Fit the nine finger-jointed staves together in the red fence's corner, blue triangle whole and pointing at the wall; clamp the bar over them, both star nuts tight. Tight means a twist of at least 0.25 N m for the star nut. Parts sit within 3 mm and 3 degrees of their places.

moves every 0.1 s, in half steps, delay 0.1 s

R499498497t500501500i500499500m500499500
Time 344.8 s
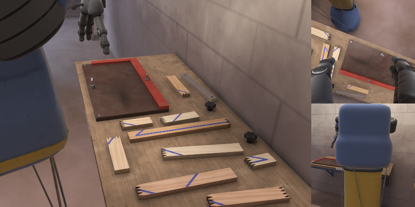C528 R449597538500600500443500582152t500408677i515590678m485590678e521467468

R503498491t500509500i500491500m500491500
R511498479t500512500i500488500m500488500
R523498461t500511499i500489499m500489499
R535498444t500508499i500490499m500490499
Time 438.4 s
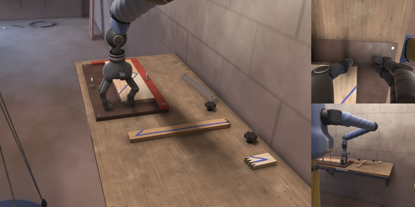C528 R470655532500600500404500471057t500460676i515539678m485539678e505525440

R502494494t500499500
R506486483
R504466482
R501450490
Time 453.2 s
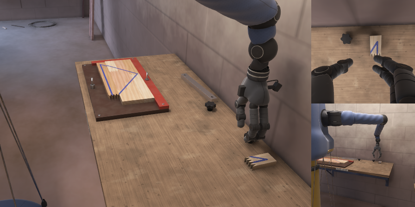C528 R581640460499600501524501403056t500460676i515539678m485539678e496507406

R529538470497490497500
R509532491497496497500
R499518497
hold
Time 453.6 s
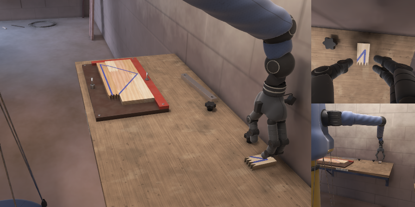C528 R589648451500600499533499405056t500460676i515539678m485539678e498511410

hold
hold
R497496503
hold
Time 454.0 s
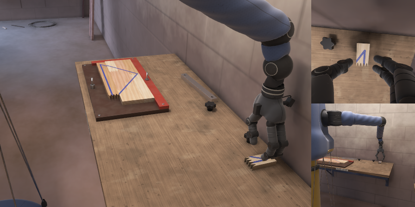C528 R589649451501600499532498405056t500460676i515539678m485539678e498512410

R497496503
R497494503
hold
hold
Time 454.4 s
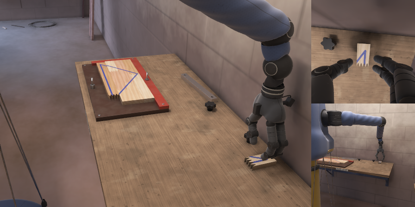C528 R589649452501600499532498405056t500460676i515539678m485539678e499512410

hold
R496504501
R496514501
R496526501
R494532500
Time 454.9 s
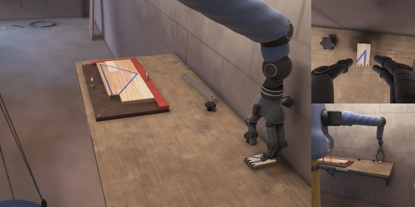C528 R588650452501600499532498405056t500460676i515539678m485539678e499513411

R494536500
R496534499
R497524501
R496516501
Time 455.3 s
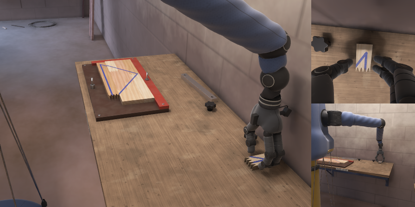C528 R588658452500600499532499405056t500460676i515539678m485539678e499517413

R496506501
R496500499
Rt500499501
hold
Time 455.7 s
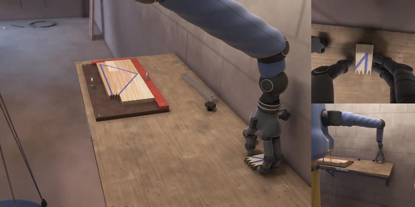C528 R588661452501600499532499405056t500460676i515539678m485539678e499519413

Rt500503501i500496500m500496500
Rt500511500i500489500m500489500
Rt500512497i500491498m500491498
Rt500525492i500482495m500482495
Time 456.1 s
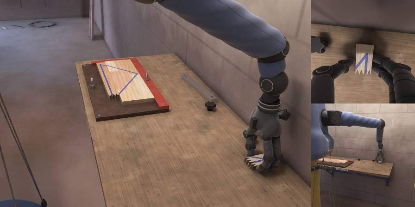C528 R588661452500600499532499405042t500466676i515531678m485531678e499519413

Rt500530489i500477493m500477493
R496498499500500500500i500477493m500477493
R496494499t500529490i500477493m500477493
R496480499t500528490
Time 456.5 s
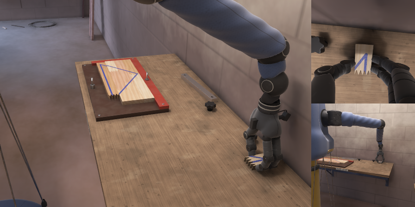C528 R588661452500600499532499405038t500469675i515530677m485530677e499519413

R495460503i500478493m500478493
R487434508500504500500t500527490
R471422518500510500500
R438438540500522500500t500526491i500479494m500479494
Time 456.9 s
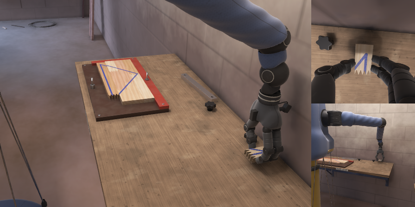C528 R587652453501600500530499405038t500469675i515530677m485530677e498515410

R406466559499534502500
R392488569499542502500
R389496575499544502500t500525491e492506480
R387500574501542503500e495504490
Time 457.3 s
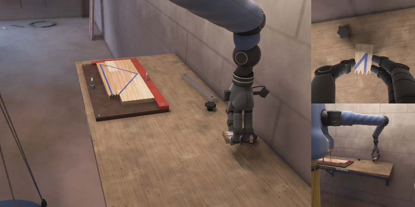C528 R567645465501600499505499400039t500469675i515530677m485530677e494510400

R388498576501542503500
R389498575501544503500
R385500573499544502500
R387496574501542503500t500524492i500480494m500480494
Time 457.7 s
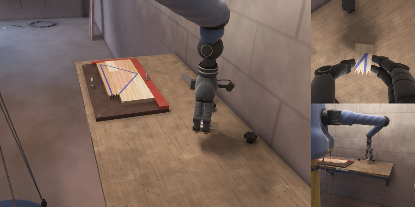C528 R544645481500600499473499404039t500469675i515530677m485530677e493511398

R387498574501542503500e509512518
R389498573499542502500
R389496575499542502500
R389496575502542501500
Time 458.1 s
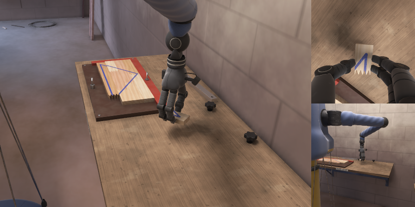C528 R520645496500600499444499417039t500469676i515530677m485530677e495514401

R389498573502542501500e518516546
R387498572499542502500
R389496575499542502500
R389496575501542503500
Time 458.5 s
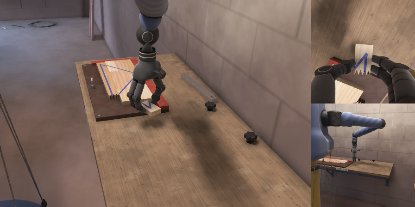C528 R496645511500600499421500438039t500469676i515530677m485530677e499517411

R390498571501542503500e520520574
R401502562499538502500
R419504553500530500500
R446512535500520500500
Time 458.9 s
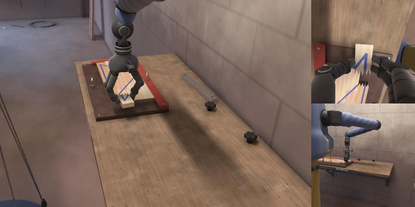C528 R474646526499600500407499464039t500469676i515530677m485530677e504521428

R468516519501512503500
R487512508
hold
hold
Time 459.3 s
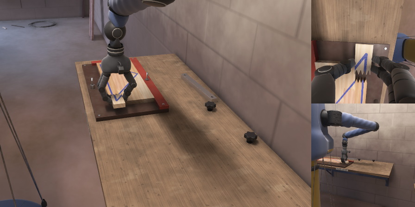C528 R469649529499600500404499471039t500469676i515530677m485530677e505526435

hold
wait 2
R498498499
R497498497
hold
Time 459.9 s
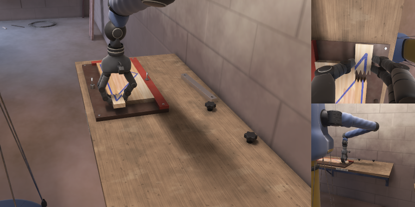C528 R469649530498600501404499471039t500469676i515530677m485530677e505526435

hold
hold
R497506503498500499500
R497514503
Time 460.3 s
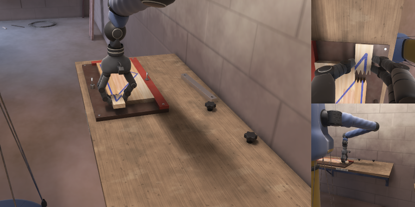C528 R469649529498600501404499471039t500469676i515530677m485530677e504526434

R497520503
R497522503
R497522501
R497518501e499506502
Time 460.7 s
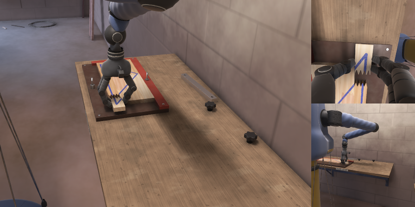C528 R469653530498600500404498471039t500469676i515530677m485530677e505529436

R499508502e499500502
R503500503e499500497
Re498504493
hold
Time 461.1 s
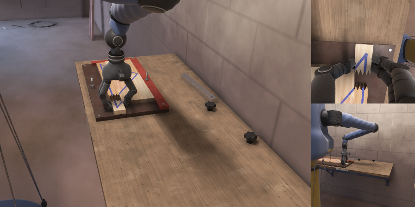C528 R469656530498600500404498471039t500469676i515530677m485530677e505529437

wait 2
Rt500512497i500490498m500490498
R499496502t500499500i500499500m500499500
Rt500499500i500501500m500501500
R499494497t500497500i500502500m500502500
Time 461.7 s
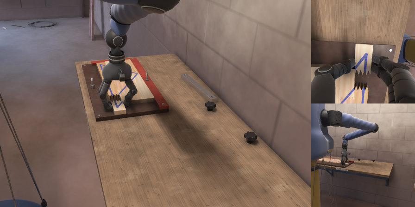C528 R469656530498600500404498471041t500468676i515531678m485532678e505529437

R504494480501500498500t500497500i500503500m500503500
R510494463t500494500i500506500m500506500
R513494454501502498500t500494500m500506500
R511496455i500504500m500504500
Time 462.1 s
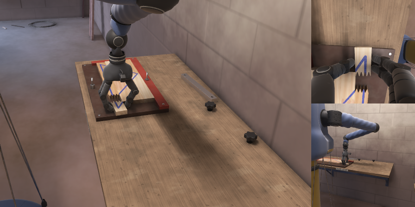C528 R471655526499600500404499471048t500464676i515535678m485535678e504529431

R511498455500500500500t500498501
R508498456
R496498456
R479498461e488496460
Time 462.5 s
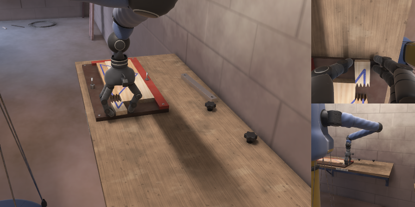C528 R474655516499600501404500471056t500460677i515538678m485539678e501528420

R463496473
R453496490
R458498507
R471498524
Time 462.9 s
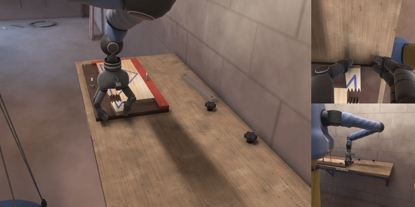C528 R467655510500600501404500471056t500460677i515538678m485539678e500528416

R481498538
R483498545
R484496547e513500551
R484496547
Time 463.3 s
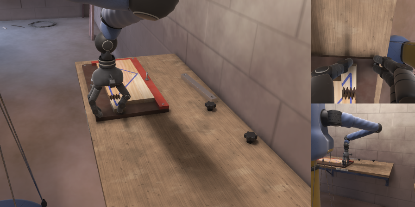C528 R462655518499600500404499471056t500460677i515538678m485539678e503530428

R486496548
R485498546
R490498535
R495498521
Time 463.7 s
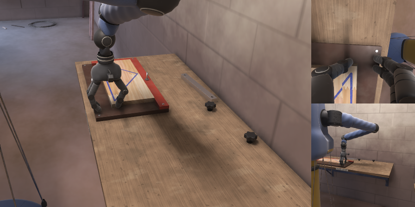C528 R460655527499600500404499471056t500460677i515538678m485539678e504531437

R498498512
R500496506
R502494494t500499500
R503486484t500498500
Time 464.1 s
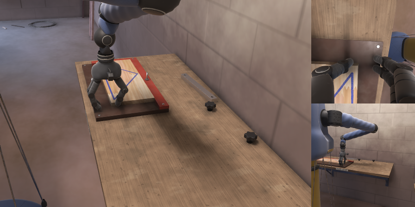C528 R460655529499600500404499472055t500461677i515538678m485539678e505531439

R504466482
R502448488e502446482
R503450497e504430501
R507462504e504446501
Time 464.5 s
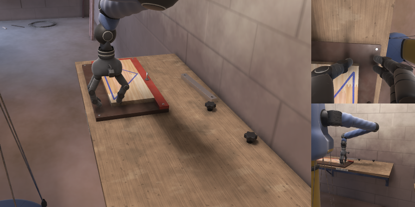C528 R461649526499600501404500471057t500459677i515538678m485539678e505525435

R505480504e502474494
R502492501e503494492
hold
hold
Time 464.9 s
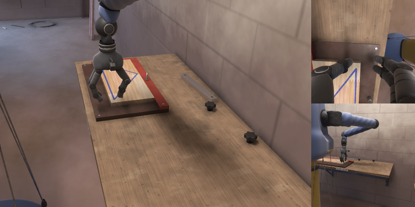C528 R462644526499600500404500471057t500459677i515538678m485539678e505518436

R509498509t500504500i500496500m500496500
R523496518t500505500i500495500m500495500
R545496530500498500500t500505500
R563496538t500501500i500500501m500499500
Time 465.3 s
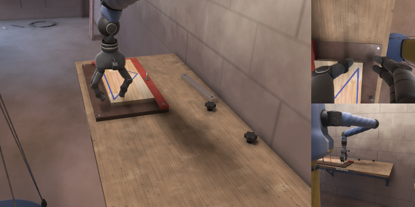C528 R465644528499600500404500471051t500462677i515536678m485536678e505517437

R583496549500496500500t500507498i500495499m500495499
R595494557t500503500i500497500m500497500e504486531
R602492561501496498500t500507499i500494499m500495499
R602492561501496498500t500499500i500500501m500501500
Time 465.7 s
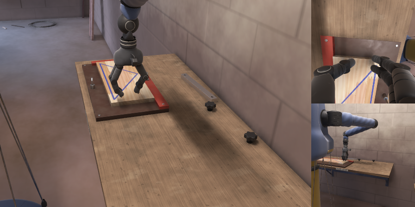C528 R483644538498600500405498469042t500468676i515532678m485532678e506516442

R602494560501496498500t500499500i500501500m500500501
R604492560501496498500m500501501e504494550
R602494560501496498500t500499501e504492558
R602494560501496498500
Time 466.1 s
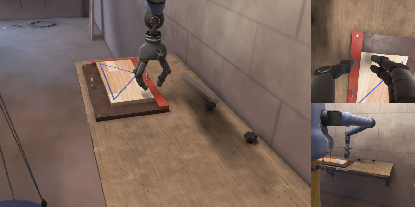C528 R505643551498600500406498466041t500468676i515531678m485532678e507514452

R602494560501496498500
R602494560501496496500
R604494562501496496500
R599498558e494506589
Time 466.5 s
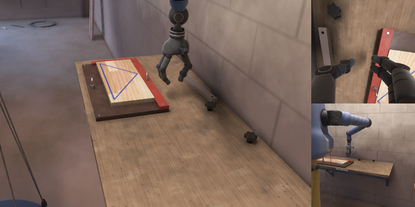C528 R528642564498600500407498463042t500467677i515532678m485532678e507514467

R584508551501498496500
R566518541501496496500
R539528523
R516528509
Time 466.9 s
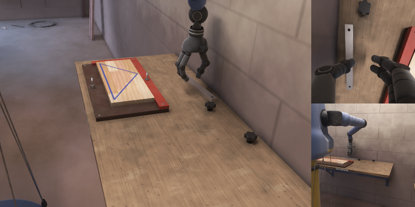C528 R547644575497600500408498461042t500467677i515532678m485532678e505516484

R502516501
R496504499499500497500
R496498501
hold
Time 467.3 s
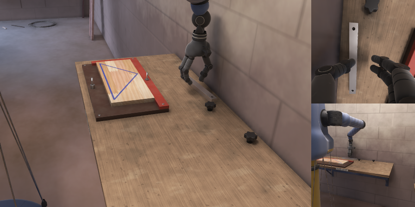C528 R550648576498600500408499460042t500467677i515532678m485532678e504519487

hold
hold
R500502506501500498500
R501506515502500494500
